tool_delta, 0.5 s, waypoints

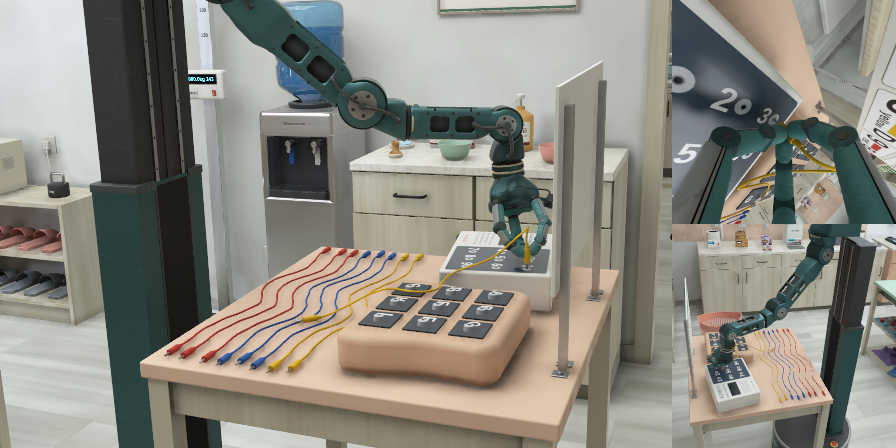R 325 448 1535, 8 73 -68, -5 -68 -73, 3, tips 0 -6 147, 10 6 150, -11 6 150. Base. Camera 552, -1 24 97, 100 4 0

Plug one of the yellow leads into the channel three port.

R499497504500500500497t500501499i487493492m513493492 B500500500
